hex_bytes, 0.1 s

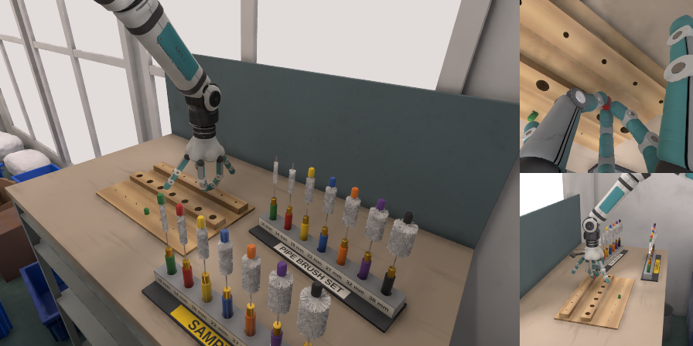R -144 448 759, -3 100 -2, 53 0 -85, 8, tips 0 -11 146, 102 -33 138, 7 10 146, -7 10 146, -100 -33 140. Base. Camera 517, 1 47 88, 100 -2 0

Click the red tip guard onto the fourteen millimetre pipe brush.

8498C7729800800800FFF8008008007E3809816800800800800800800800800800800800800
